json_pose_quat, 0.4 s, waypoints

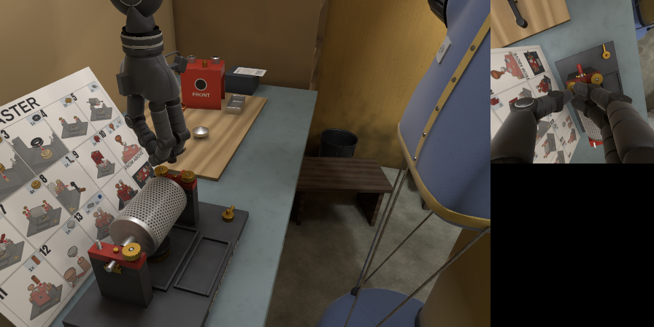R 660 184 974, 0 -1 -100, -88 48 -1, 0, tips 0 -10 172, 15 11 175, -15 9 175. Camera 420 673 1293, 13 -83 -55, -98 -18 3
{"arm": {"position": [0.660, 0.184, 0.974], "rotation": [0.000, 0.510, -0.860, 0.004], "gripper": 0.000, "thumb": [0.000, -0.010, 0.172], "index": [0.015, 0.011, 0.175], "middle": [-0.015, 0.009, 0.175]}}

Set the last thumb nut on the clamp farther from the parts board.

{"arm": {"position": [0.673, 0.144, 1.021], "rotation": [-0.001, 0.442, -0.897, 0.004], "gripper": 0.028, "thumb": [0.000, -0.026, 0.177], "index": [0.015, 0.025, 0.178], "middle": [-0.015, 0.024, 0.178]}}
